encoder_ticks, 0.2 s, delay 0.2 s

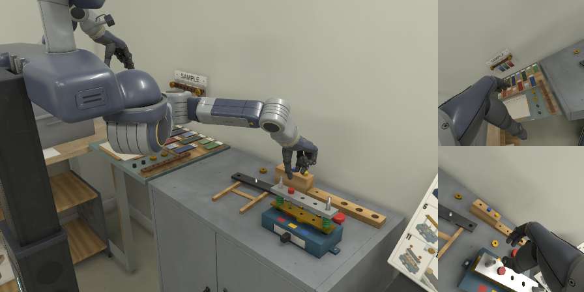R joints -36 81 89 105 -45 -80 -72, 520 -289 1066, 4 0 -100, 100 1 4, 30, tips 15 25 125, 24 69 126, 6 70 126, -10 40 66, -21 39 60. L joints 88 98 -31 118 98 -112 48, 322 331 1303, 0 -1 -100, -97 -26 0, 96, tips 15 12 123, 21 -106 124, 4 -106 125, -13 -107 122, -28 -104 102. Torso joints 673. Base. Camera -254 -840 1555, 61 69 -40, 74 -67 -2
1638,2973,3057,3246,1537,1138,1232,30,15,25,125,24,69,126,6,70,126,-10,40,66,-21,39,60,3045,3163,1691,3395,3166,770,2597,96,15,12,123,21,-106,124,4,-106,125,-13,-107,122,-28,-104,102,673,0,0,2048

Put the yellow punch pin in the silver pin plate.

1646,2989,3031,3042,1464,1248,1398,30,15,24,125,24,69,126,6,70,126,-10,40,65,-22,39,59,3045,3165,1692,3394,3168,769,2598,96,15,12,123,21,-106,124,4,-106,125,-13,-107,122,-28,-104,102,672,0,0,2048
